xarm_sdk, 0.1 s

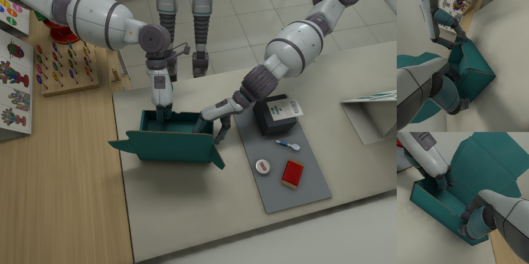R 636 -28 880, 13 -4 -99, 99 11 12, 0, tips 21 50 152, 28 68 154, 6 66 154. L 727 138 870, 58 -5 -81, -5 99 -10, 28, tips 22 -37 152, 30 -85 154, 6 -85 154. Base. Camera 1036 75 1633, -40 2 -92, -4 100 4
right.set_servo_cartesian([636.2, -28.3, 879.9, 173.1, 3.3, 96.0])
right.set_gripper_position(0)
right.move_thumb(21.2, 50.0, 152.5)
right.move_index(28.5, 67.7, 154.1)
right.move_middle(6.1, 65.9, 154.1)
left.set_servo_cartesian([727.3, 137.7, 869.5, -172.8, 35.2, -172.7])
left.set_gripper_position(202)
left.move_thumb(22.3, -36.5, 151.9)
left.move_index(29.8, -85.0, 154.2)
left.move_middle(5.8, -85.4, 153.6)
base.move(0.0, 0.0, 0.0)

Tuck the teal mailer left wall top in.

right.set_servo_cartesian([635.9, -28.1, 876.9, 173.2, 3.3, 96.1])
right.move_thumb(24.3, 78.5, 139.9)
right.move_index(28.8, 49.2, 146.1)
right.move_middle(6.7, 55.2, 148.6)
left.set_servo_cartesian([730.2, 139.9, 862.2, -177.0, 39.3, -174.7])
left.set_gripper_position(183)
left.move_thumb(22.3, -38.5, 151.9)
left.move_index(29.8, -82.1, 153.2)
left.move_middle(5.7, -85.2, 153.6)
base.move(0.0, 0.1, 0.0)
